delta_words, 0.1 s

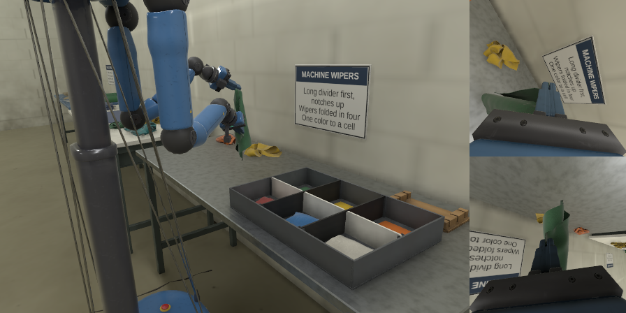R 11 308 1411, 34 55 77, -94 25 23, 2. L 5 142 1527, 76 46 45, 61 -73 -29, 2. Base. Camera 512, -1 29 96, 100 5 0

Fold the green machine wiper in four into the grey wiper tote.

R right 18 up 12 near 6 tipnear 6 ccw 2 tipright 5 close 2 L down 6 away 11 tipnear 3 ccw 5 close 2 B500500500
